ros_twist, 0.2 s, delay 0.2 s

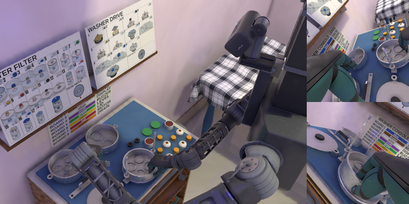R 421 20 52, 26 3 -96, 96 3 27, 0, tips 17 38 124, 21 56 126, 5 51 125, -12 51 122. L 602 213 245, 0 0 -100, -29 96 0, 96, tips 15 12 123, 21 -106 124, 4 -106 125, -13 -107 122. Base. Camera 156 933 1390, 23 -69 -68, -93 -37 7

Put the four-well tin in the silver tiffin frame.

right_twist: {linear: {x: 0.001, y: -0.002, z: 0.111}, angular: {x: 0.00, y: 0.00, z: 0.00}}
right_gripper: {position: 0.028}
right_thumb: {thumb_x: -0.003, thumb_y: -0.020, thumb_z: 0.000}
right_index: {index_x: -0.001, index_y: 0.017, index_z: -0.004}
right_middle: {middle_x: 0.000, middle_y: 0.028, middle_z: -0.001}
right_ring: {ring_x: 0.001, ring_y: 0.018, ring_z: -0.001}
left_twist: {linear: {x: 0.000, y: 0.000, z: 0.000}, angular: {x: 0.00, y: 0.00, z: 0.00}}
left_gripper: {position: 0.096}
left_thumb: {thumb_x: 0.000, thumb_y: 0.000, thumb_z: 0.000}
left_index: {index_x: 0.000, index_y: 0.000, index_z: 0.000}
left_middle: {middle_x: 0.000, middle_y: 0.000, middle_z: 0.000}
left_ring: {ring_x: 0.000, ring_y: 0.000, ring_z: 0.000}
cmd_vel: {linear: {x: 0.000, y: 0.000}, angular: {z: 0.00}}
